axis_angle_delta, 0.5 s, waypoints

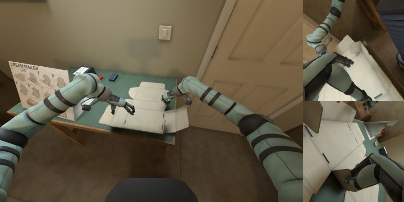R 577 -96 57, 21 -1 -98, 5 100 0, 0, tips 15 32 104, 18 41 105, 4 41 104. L 445 144 134, 0 -2 -100, 0 100 -2, 81, tips 12 10 103, 18 -88 105, 3 -90 105. Base. Head 0 40. Camera 151 1 553, 67 0 -75, 0 -100 0

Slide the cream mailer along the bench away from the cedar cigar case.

right position: 0.2 -3.1 0.0; rotation: -0.09 0.02 1.00 2.9; thumb: 0.3 3.0 -1.6; index: -0.2 -2.1 -1.1; middle: 0.0 -0.5 -0.3
left position: 0.0 0.0 0.0; thumb: 0.0 0.0 0.0; index: 0.0 -0.1 0.0; middle: 0.0 0.0 0.0
base: 0.0 0.0 0.0
